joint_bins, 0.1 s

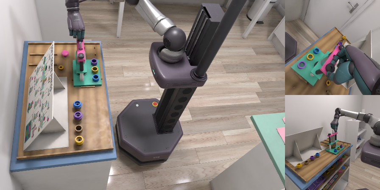R joints 62 84 102 75 -51 98 -80, 521 -116 227, 0 -1 -100, -20 98 -1, 13, tips 14 26 124, 15 65 125, 7 44 71, -10 40 63, -21 39 57. Torso joints 728. Base. Camera 546 880 1116, -25 -55 -79, -97 19 17

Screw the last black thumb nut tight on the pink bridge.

140 127 127 144 124 104 160 0 128 128 128 128 128 128 128 128 128 128 128 128 128 128 128 129 128 128 128
